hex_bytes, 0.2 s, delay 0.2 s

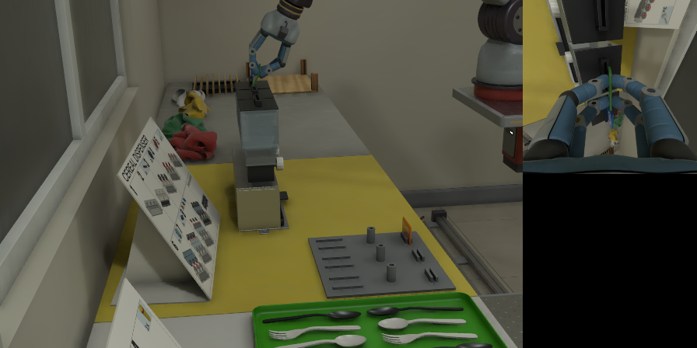R -15 296 1643, -46 88 12, -89 -46 -8, 0, tips 19 -6 146, 18 8 146, -18 7 146, -18 -6 146. Base. Camera 649, -1 33 95, 100 4 0

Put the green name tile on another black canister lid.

8047E5826800800800FF5800800800800800800800800800800800800800800800
